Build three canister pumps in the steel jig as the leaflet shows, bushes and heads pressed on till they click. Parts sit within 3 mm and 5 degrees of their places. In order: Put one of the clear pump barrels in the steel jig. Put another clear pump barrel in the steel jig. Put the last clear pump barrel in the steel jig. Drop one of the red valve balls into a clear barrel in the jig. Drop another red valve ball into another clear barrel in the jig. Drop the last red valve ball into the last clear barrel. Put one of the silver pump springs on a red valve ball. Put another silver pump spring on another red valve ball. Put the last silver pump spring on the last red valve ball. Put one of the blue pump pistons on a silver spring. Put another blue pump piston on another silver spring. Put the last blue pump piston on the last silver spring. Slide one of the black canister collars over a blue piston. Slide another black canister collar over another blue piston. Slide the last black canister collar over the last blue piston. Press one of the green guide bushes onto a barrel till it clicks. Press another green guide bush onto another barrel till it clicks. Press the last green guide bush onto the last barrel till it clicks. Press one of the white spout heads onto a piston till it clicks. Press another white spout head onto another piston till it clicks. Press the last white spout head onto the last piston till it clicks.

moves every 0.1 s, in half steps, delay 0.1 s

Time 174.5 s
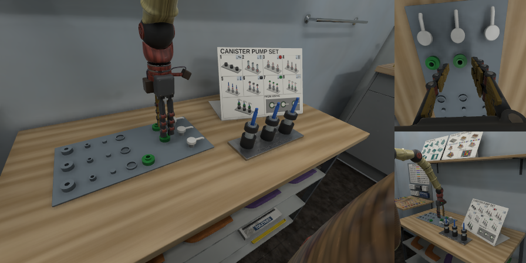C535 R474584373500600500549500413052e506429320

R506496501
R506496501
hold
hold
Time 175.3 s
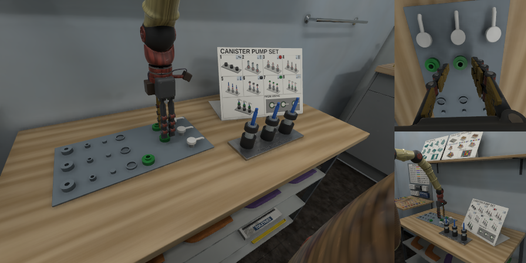C535 R475588374500600500549500413052e506432321

R503530499
R503520499
hold
R504500495
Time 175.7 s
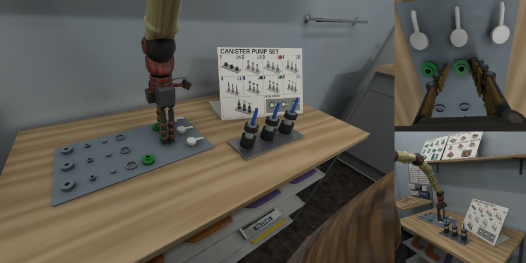C535 R475593374500600500549500413052e505436322

R503496497
R503498497500500500474
hold
hold
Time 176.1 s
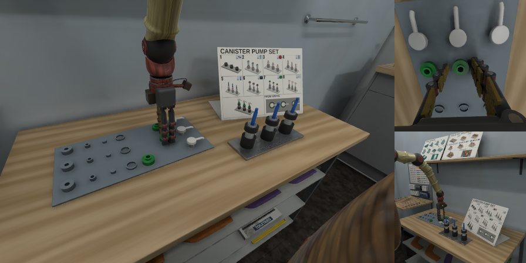C535 R475593374500600500549500413052e505436322

hold
hold
hold
hold
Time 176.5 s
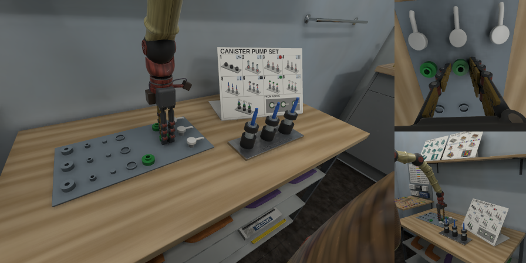C535 R475593374500600500549500413037e505436322

hold
hold
hold
hold
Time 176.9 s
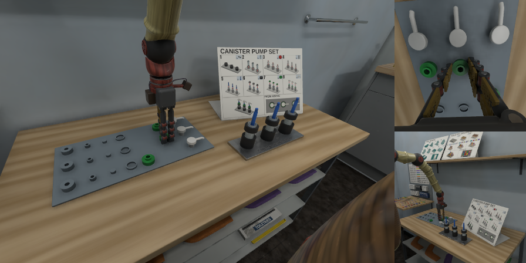C535 R475593374500600500549500413036e505436322

hold
R503494499
R503482499
R507466499
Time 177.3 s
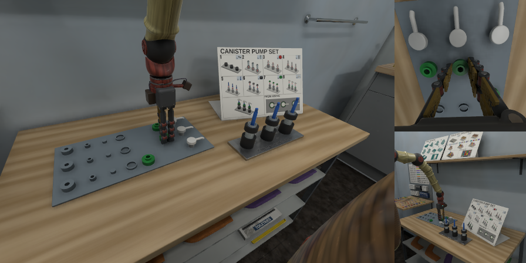C535 R475592374500600500549500413036e506435322

R528446497
R553432493
R578432491
R592438490
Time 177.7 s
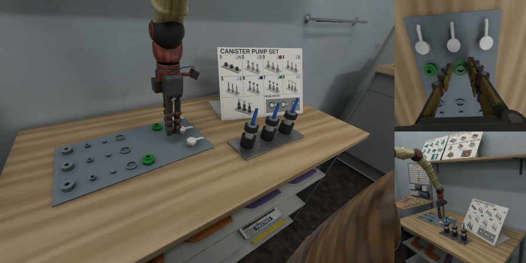C535 R485580373500600501549501413036e513423319

R599444489
R599446489
R599446489
R599444489
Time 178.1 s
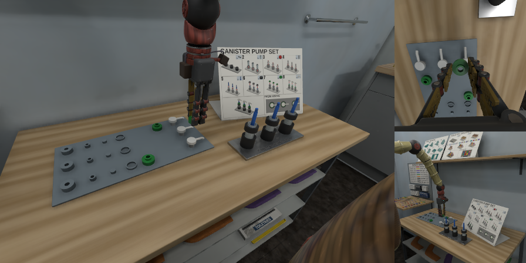C535 R505569371499600501549501413036e525410317

R599444489
R599444489
R601444489
R598444490
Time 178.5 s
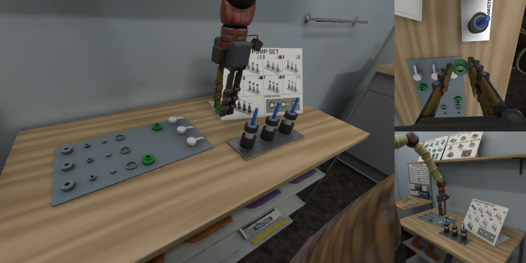C535 R525557369499600501549501413036e539399312

R592450490
R581460490
R555484494
R527506499
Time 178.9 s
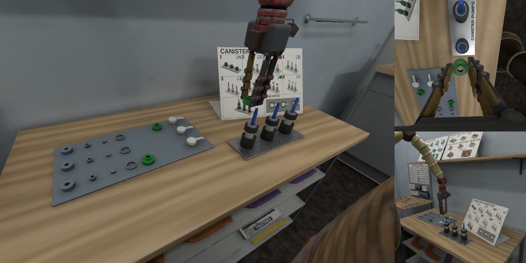C535 R542550367499600500549501413036e548393308

R509512500
hold
hold
hold
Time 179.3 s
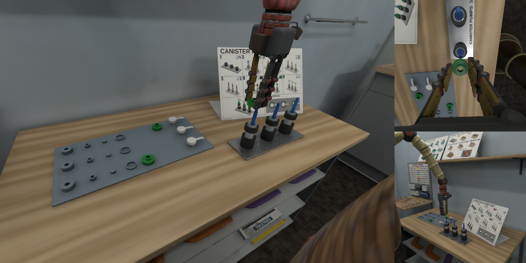C535 R543552367500600500549500413036e549394309

hold
hold
R499498497
hold
